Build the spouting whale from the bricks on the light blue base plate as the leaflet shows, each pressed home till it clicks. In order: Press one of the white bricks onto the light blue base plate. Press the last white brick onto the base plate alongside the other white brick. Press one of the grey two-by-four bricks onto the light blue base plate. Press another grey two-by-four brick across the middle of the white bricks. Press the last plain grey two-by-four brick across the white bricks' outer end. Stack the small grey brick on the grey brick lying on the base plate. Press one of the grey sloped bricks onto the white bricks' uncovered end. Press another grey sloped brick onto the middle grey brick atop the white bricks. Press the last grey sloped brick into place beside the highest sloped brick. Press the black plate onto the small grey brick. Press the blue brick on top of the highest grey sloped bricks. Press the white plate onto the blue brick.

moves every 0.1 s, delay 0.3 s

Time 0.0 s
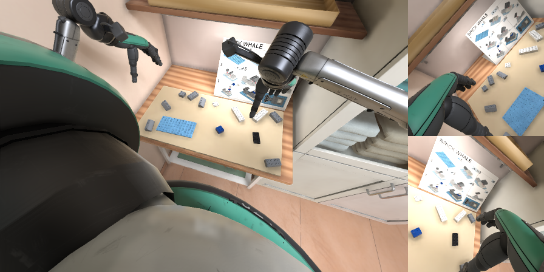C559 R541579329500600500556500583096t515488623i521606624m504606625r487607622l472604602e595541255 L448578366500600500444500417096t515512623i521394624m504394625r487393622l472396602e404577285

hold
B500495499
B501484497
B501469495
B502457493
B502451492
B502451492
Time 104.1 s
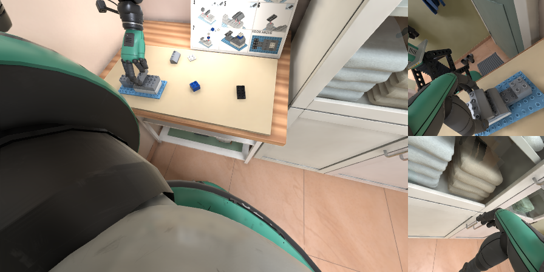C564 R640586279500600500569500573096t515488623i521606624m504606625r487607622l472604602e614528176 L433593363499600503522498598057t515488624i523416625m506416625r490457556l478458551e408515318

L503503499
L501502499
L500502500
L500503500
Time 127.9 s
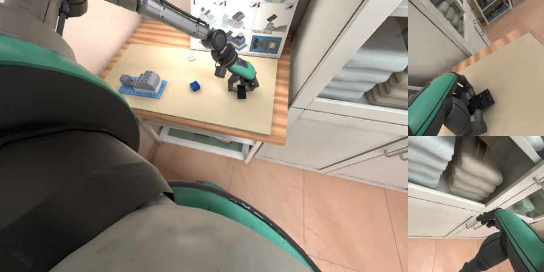C564 R640586279500600500569500573096t515488623i521606624m504606625r487607622l472604602e614528176 L528611351501600501400501504015t518475607i517433608m506456569r490460561l479460555e437516332

L500497500
Lm500499499r499499499
hold
L499497500
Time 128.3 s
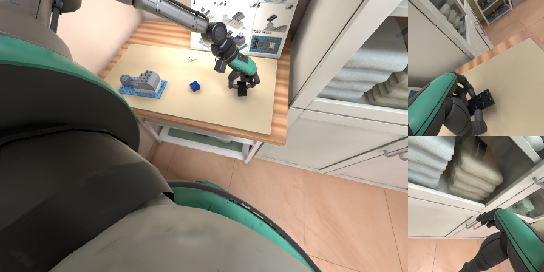C564 R640586279500600500569500573096t515488623i521606624m504606625r487607622l472604602e614528176 L528607351501600501400501504015t518475607i518433608m506456565r490459558l479459553e436515331

L499487500
L498475500
L489465501
L477461502499501501500
L465466504499502501500
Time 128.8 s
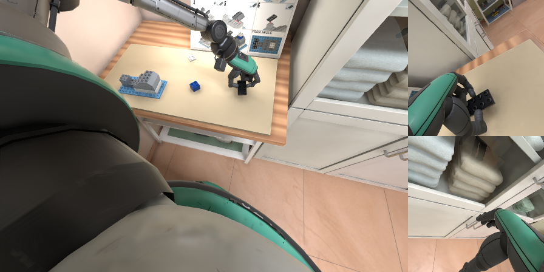C564 R640586279500600500569500573096t515488623i521606624m504606625r487607622l472604602e614528176 L528605351501600501400501504016t518475607i518433608m506456564r490459557l478459552e435514331

L456475506498502500500
L450484508498503500500
L448490508498503501500
L448495508498503501500
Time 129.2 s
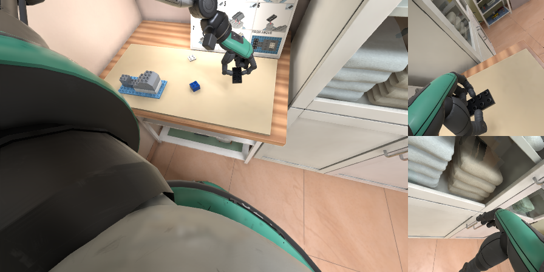C564 R640586279500600500569500573096t515488623i521606624m504606625r487607622l472604602e614528176 L519590352500600501400500505016t518475607i518433608m506455564r490459557l478459552e424510326

L448498508498503501500
L447500509498503502500
L446500509498503502500
L447500508498503501500
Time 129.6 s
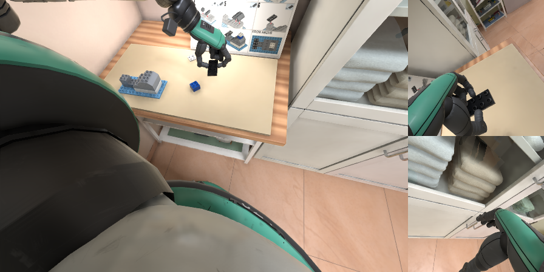C564 R640586279500600500569500573096t515488623i521606624m504606625r487607622l472604602e614528176 L498585356500600498400500509016t518475607i518433608m506455564r490459557l478459552e406518317

L447501508498502501500
L447501509498503502500
L447500509
L446500509499503501500
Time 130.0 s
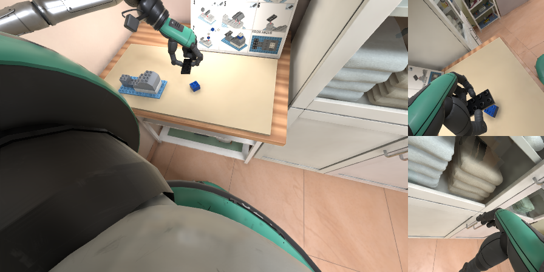C564 R640586279500600500569500573096t515488623i521606624m504606625r487607622l472604602e614528176 L476585359499600496401500513016t518475607i518433608m506455564r490459557l478459552e396530307

L446501509498503501500
L446501509498503502500
L446500509498503502500e498498497
L446500509
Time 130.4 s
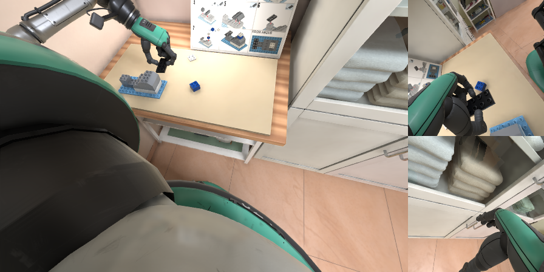C564 R640586279500600500569500573096t515488623i521606624m504606625r487607622l472604602e614528176 L454585363498600495401499516016t518475607i518433608m506455564r490459557l478459552e392539300

L447500509498502502500
L447502509498503502500
L449507509
L460517507499502501500
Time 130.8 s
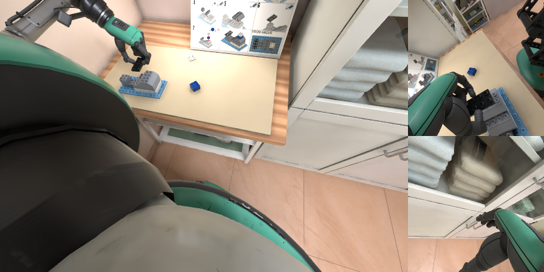C564 R640586279500600500569500573096t515488623i521606624m504606625r487607622l472604602e614528176 L432586366497600492402499519016t518475607i518433608m506455564r490459557l478459552e391540298

L473526504
L486527502
L495522501
L499512501
